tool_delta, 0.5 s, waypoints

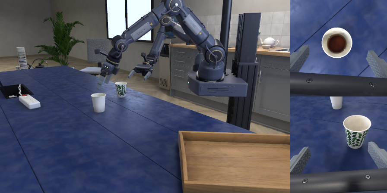R -53 312 1479, -45 42 -78, -87 0 50, 110. L -217 275 1144, -43 90 7, 17 0 99, 110. Camera 1172, 0 29 96, 100 1 0

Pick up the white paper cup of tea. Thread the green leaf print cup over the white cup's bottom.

R509551580500500500486 L500497539500500500486
